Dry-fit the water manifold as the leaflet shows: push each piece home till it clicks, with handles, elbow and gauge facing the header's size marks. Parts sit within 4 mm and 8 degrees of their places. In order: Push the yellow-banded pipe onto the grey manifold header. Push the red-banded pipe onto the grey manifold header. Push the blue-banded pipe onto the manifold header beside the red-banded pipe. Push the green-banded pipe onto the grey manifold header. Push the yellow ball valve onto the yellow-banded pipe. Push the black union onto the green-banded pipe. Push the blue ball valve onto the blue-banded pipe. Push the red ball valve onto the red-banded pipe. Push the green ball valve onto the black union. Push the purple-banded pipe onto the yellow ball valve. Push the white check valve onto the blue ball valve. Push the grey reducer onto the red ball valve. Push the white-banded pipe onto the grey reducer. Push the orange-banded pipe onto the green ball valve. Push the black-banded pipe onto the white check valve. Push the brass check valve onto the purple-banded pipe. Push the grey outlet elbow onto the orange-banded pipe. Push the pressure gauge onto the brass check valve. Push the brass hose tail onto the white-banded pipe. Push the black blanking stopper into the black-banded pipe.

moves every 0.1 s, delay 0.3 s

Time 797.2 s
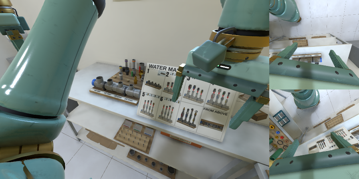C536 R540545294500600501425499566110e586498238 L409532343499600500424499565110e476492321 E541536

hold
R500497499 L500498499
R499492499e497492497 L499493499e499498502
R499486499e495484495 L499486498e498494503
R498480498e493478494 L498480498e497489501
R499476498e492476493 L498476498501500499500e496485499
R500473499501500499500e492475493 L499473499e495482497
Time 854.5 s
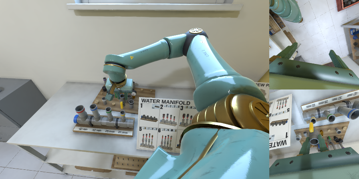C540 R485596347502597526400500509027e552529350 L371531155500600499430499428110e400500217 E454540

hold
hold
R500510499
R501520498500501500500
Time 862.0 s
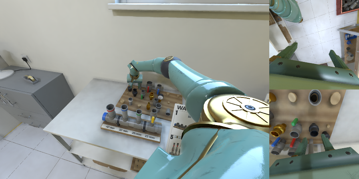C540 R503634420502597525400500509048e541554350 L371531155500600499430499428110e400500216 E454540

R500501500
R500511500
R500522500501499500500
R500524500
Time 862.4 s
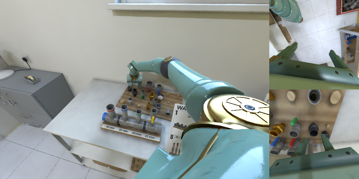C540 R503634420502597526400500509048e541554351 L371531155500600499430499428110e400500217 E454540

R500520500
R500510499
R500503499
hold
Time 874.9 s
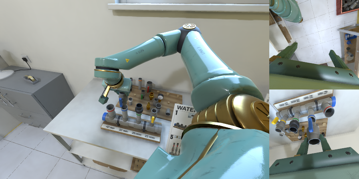C540 R488588350512588545403500526038e548526350 L371531155500600499430499428110e400500217 E454540

R500515499
R500514499
R500514499
R500514500
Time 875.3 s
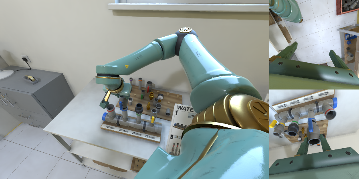C540 R488595350512588545403500526038e546529351 L371531155500600499430499428110e400500217 E454540

R500513500
R500508499
R500507499
hold
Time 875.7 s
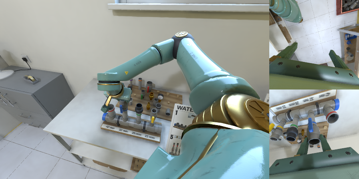C540 R488600350512588546403500526038e545532351 L371531155500600499430499428110e400500217 E454540

hold
R500502500
R500498500
R500497499
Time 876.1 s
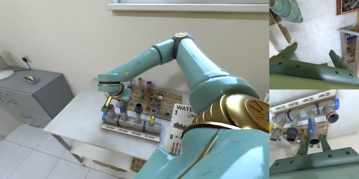C540 R487600350512588546403499526038e545532351 L371531155500600499430499428110e400500217 E454540

hold
R499497499
hold
R499497499500500500517
hold
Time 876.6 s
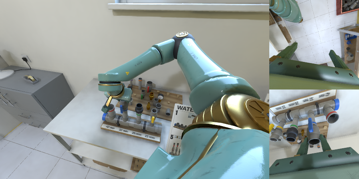C540 R488600350512588546403500526038e545532351 L371531155500600499430499428110e400500216 E454540

hold
hold
R501498500
R502486503
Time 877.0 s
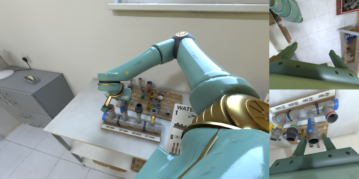C540 R488599350512588546403499526055e545532351 L371531155500600499430499428110e400500217 E454540

R505476508500500499510
R513482523
R522495539500501500500
R526507547
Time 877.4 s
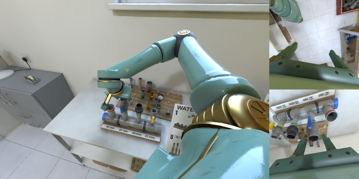C540 R488594351512588546403500526065e548529351 L371531155500600499430499428110e400500217 E454540

R526513548500501500500
R525517546500501500500
R525518546
R526519546501501500500
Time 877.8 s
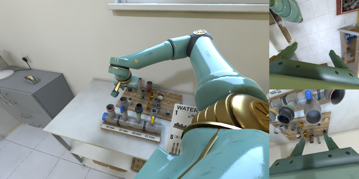C540 R498596369512588545404500527065e561532349 L371531155500600499430499428110e400500216 E454540

R526519547501502500500
R525519546
R525519547501501500500
R526519546
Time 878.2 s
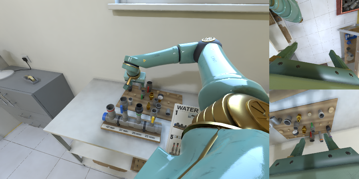C540 R509603389514588545404500529065e569537347 L371531155500600499430499428110e400500217 E454540

R525519546500501500500
R525519547
R524519547501501501500
R525519547
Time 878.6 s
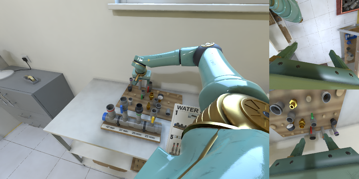C540 R520612409515589544405501530065e570541348 L371531155500600499430500428110e400500217 E454540

R524518546501501500500
R521515539501501500500
R515512530
R509507517
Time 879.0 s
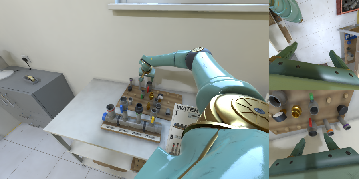C540 R531620429515589544405500532065e562546350 L371531155500600499430499428110e400500217 E454540

hold
R499500500501500500500
hold
hold
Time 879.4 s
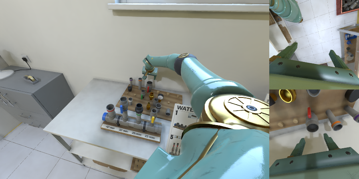C540 R535623437515588544405500532065e555551350 L371531155500600499430499428110e400500216 E454540

R500500500
hold
R501505500
R501515499
R501523499
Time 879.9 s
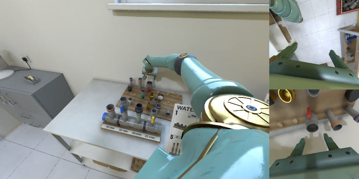C540 R535623437515588545405500533065e555551350 L371531155500600499430499428110e400500217 E454540

R500528500
R501526500
R500520499
R500511499
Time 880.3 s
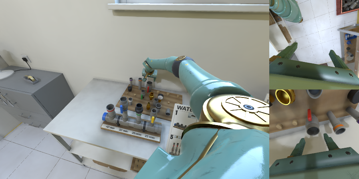C540 R536630437515588544405500533065e551556350 L371531155500600499430499428110e400500217 E454540

hold
R501500500
hold
R500499500500500500460
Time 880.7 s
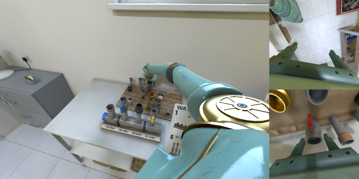C540 R535638437515588545405500533065e548561349 L371531155500600499430499428110e400500217 E454540

R500499499500500500460
R500499499500500500460
R501500500500500500490
R501492500500500500490
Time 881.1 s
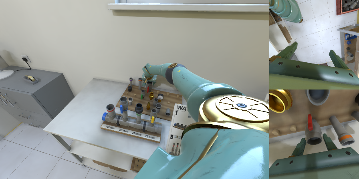C540 R535638437515588545405500533048e548561349 L371531155500600499430499428110e400500217 E454540

R500478500500500500490
R496465496
R489457486
R481458475
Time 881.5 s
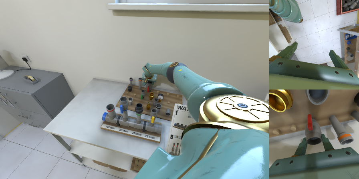C540 R536634437515588545405500533048e550558350 L371531155500600499430499428110e400500216 E454540

R474465468499499500500
R469473463
R467479460
R466481459500499500500
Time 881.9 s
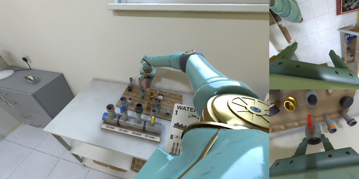C540 R528617428515588545405500532048e562545350 L371531155500600499430499428110e400500217 E454540

R465482458e496485501
R465483458499499500500e491485502
R465483458499499500500e490490502
R465483458e485492503
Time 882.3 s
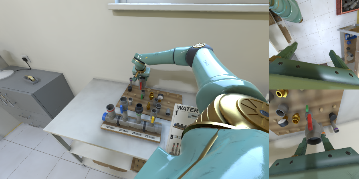C540 R514609411514588545405500531048e564539349 L371531155500600499430499428110e400500217 E454540

R465482458500499500500e481488503
R464482458500498500500e477487503
R465482458
R465482459
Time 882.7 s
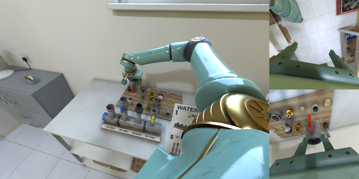C540 R499602393514588545404500529048e559534350 L371531155500600499430499428110e400500216 E454540

R464482458499499500500
R465483458
R465483457500498500500
R466484459
